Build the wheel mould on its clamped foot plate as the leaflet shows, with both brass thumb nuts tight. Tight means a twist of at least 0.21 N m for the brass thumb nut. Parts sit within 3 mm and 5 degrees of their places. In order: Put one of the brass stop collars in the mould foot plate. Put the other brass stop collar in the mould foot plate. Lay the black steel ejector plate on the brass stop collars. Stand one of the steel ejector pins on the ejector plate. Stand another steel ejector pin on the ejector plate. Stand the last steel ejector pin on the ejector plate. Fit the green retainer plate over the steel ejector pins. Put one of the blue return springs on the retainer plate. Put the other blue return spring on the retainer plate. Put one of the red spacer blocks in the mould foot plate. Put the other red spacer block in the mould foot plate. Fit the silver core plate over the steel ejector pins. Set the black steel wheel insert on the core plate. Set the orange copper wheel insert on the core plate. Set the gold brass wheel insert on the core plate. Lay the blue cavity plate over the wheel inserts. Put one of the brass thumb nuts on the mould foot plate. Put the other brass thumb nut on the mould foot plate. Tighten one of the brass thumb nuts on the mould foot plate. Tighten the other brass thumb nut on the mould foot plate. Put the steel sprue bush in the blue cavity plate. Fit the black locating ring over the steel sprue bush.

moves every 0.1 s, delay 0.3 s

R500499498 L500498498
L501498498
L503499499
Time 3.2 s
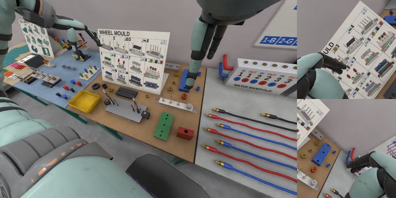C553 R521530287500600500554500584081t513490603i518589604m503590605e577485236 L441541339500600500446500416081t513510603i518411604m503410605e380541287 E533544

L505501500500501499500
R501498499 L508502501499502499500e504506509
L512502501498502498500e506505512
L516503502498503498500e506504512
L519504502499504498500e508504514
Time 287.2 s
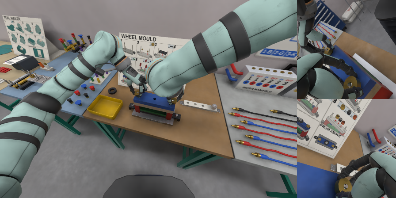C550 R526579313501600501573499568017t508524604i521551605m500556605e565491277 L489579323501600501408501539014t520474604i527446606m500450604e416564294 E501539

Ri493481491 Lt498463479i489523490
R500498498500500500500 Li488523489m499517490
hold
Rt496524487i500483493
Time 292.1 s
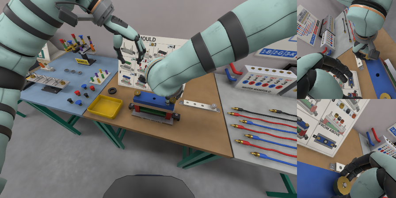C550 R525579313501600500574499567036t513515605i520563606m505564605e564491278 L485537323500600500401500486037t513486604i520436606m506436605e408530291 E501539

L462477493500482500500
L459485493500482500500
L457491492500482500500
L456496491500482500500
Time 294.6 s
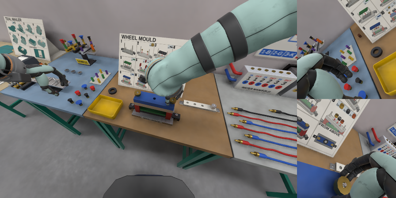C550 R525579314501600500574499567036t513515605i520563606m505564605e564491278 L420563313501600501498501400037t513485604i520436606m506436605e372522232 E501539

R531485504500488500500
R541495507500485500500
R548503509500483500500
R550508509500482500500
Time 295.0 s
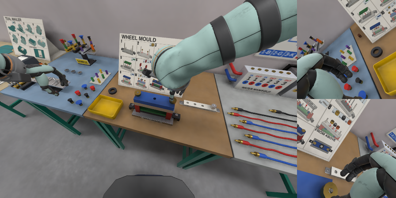C550 R530572314500600500569500572038t513514605i520564606m505565605e573489274 L420563313501600501498501400037t513485604i520436606m506436605e372522232 E501539

R550511508500482500500
R549513507500482500500
R548514507500482500500
R547516508501482500500
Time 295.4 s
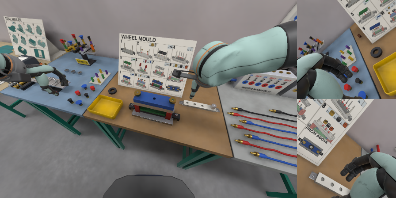C550 R552574319500600500545500589039t513514605i520565606m505565605e606502265 L420563313501600501498501400037t513485604i520436606m506436605e371522232 E501539

R546519508501482500500
R544523507500482499500
R539526506500483499500
R526527504501486500500
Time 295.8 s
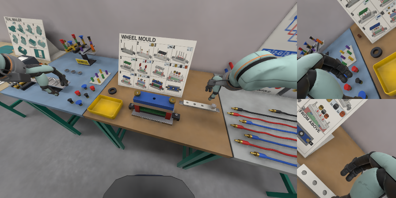C550 R572581323499600500519500598039t513514605i520565606m505565605e624517250 L420563314501600501498501400037t513485604i520436606m506436605e371522232 E501539

R514524501501490500500
R505513500500495500500
R501503499
hold
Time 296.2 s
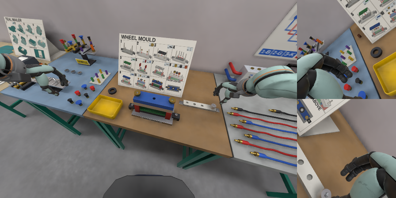C550 R586592325500600500497500600039t513514605i520565606m505565605e628522245 L420563314501600501498501400037t513485604i520436606m506436605e371522232 E501539

hold
hold
hold
R499498500
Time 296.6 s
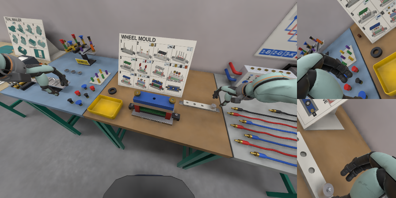C550 R588596325500600499493501600039t513514605i520565606m505565605e628523245 L420563314501600501498501400037t513485604i520436606m506436605e371522232 E501539

hold
hold
hold
R498506498
R497514497501499500500
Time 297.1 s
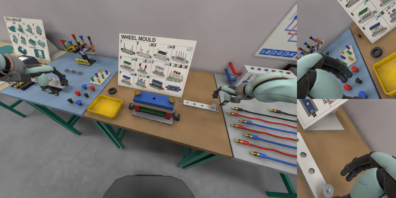C550 R588595325500600499493501600039t513514605i520565606m505565605e628523245 L420563314501600501498501400037t513485604i520436606m506436605e371522232 E501539

R497517498
R499516499
R500513499
R500510499
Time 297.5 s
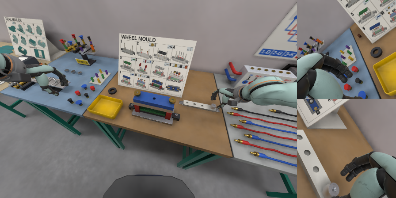C550 R586601325500600500492500600039t513514605i520565606m505565605e628524247 L420563314501600501498501400037t513485604i520436606m506436605e371522232 E501539

R500505499
hold
hold
Rt500503500i500496500m500497500
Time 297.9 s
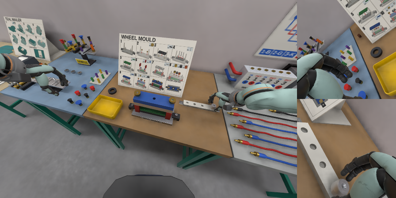C550 R586606325500600500492500600039t513514605i520565606m505565605e627525250 L420563314501600501498501400037t513485604i520436606m506436605e371522232 E501539

Rt500505500i500494500m500495500
Rt500505500i500494500
Rt500505500i500494500m500495500
Rt500505500i500494500m500495500
Rt500505500i500494500m500495500
Rt500505500i500493500m500495500
